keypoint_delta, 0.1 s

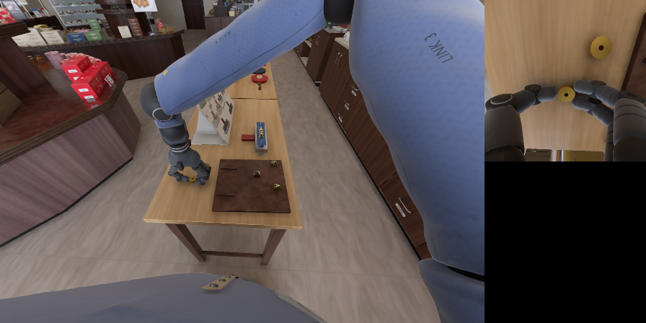R -205 545 393, 0 100 -1, 100 0 -5, 26, tips 0 -26 159, 15 23 160, -15 23 160. Camera 1369, 0 74 68, 100 0 0

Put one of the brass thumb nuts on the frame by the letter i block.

R500500500507500500493500500t500503500i500495500m500495500
